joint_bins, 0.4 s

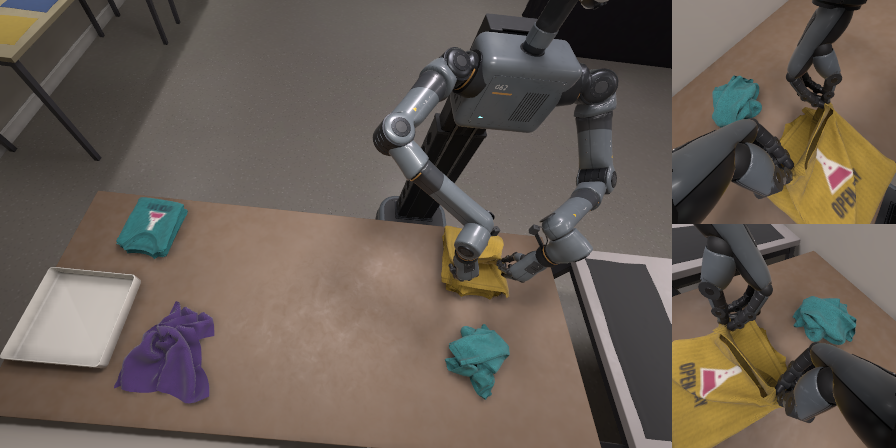R joints 69 53 -84 98 88 -58 38, 527 -92 149, -56 2 -83, 76 40 -51, 0, tips 16 47 120, 24 53 123, 6 58 125, -13 51 121. L joints 38 29 -40 96 58 -91 31, 519 53 165, -57 -1 -82, -74 44 51, 0, tips 16 -44 122, 24 -57 125, 6 -56 125, -13 -49 121. Torso joints 771. Base. Camera 955 -548 1085, -49 4 -87, -6 100 7

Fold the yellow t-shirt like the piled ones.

117 108 127 91 132 132 106 0 128 128 128 128 128 128 128 128 128 128 128 128 134 116 120 96 127 142 116 0 128 128 128 128 128 128 128 128 128 128 128 128 128 128 128 128
